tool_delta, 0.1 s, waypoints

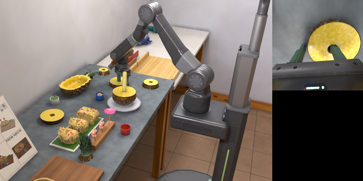R -49 941 1849, 2 100 -3, -63 3 78, 67. Base. Camera 1807, 2 47 88, 100 -4 0

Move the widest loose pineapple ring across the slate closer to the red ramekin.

R500500500500500500460 B500499500
